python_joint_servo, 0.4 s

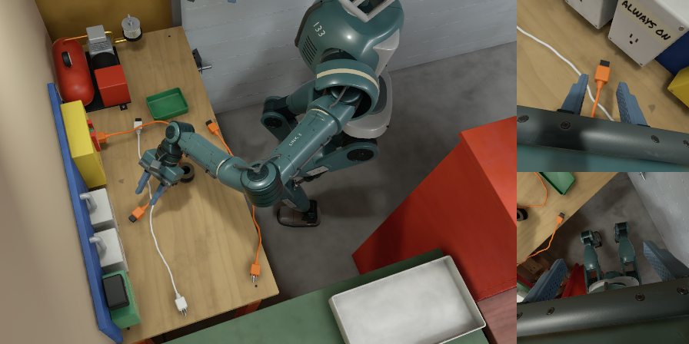R joints 140 19 -99 90 -43 98 -108, 351 -34 1180, 0 0 -100, 0 -100 0, 110. L joints 90 59 -113 100 -139 80 112, 521 440 827, 38 59 -71, 83 -55 -1, 41. Torso joints 328. Base. Camera 290 951 2099, -5 -44 -90, -99 -9 10
right.servo_j([2.445, 0.326, -1.721, 1.579, -0.745, 1.711, -1.891])
right.gripper.move(0.110)
left.servo_j([1.563, 1.034, -1.974, 1.749, -2.435, 1.399, 1.949])
left.gripper.move(0.041)
torso.move(0.328)
base.move(0.000, 0.000, 0.000)

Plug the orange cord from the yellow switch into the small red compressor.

left.servo_j([1.509, 1.025, -1.983, 1.636, -2.465, 1.279, 1.913])
